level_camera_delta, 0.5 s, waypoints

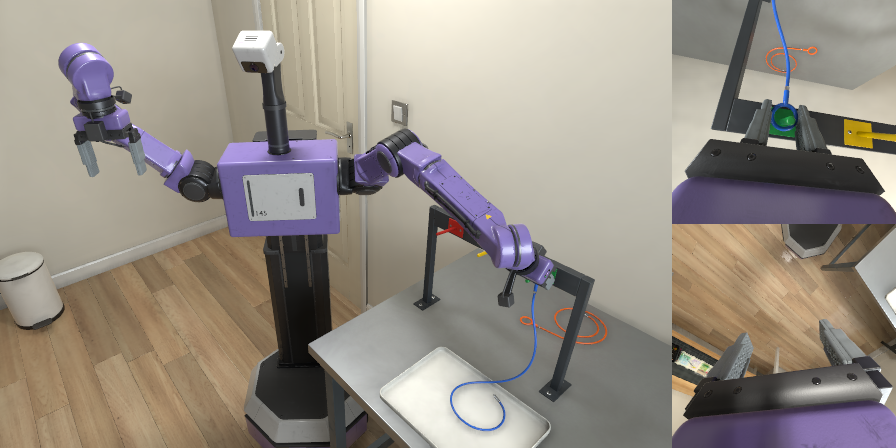R -488 375 906, 0 100 0, 100 0 0, 94. L 420 622 797, 56 71 44, -62 0 79, 35. Base. Camera 928, -2 51 86, 100 4 0

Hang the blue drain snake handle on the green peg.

R500500499 L500501500500500500525 B500500500
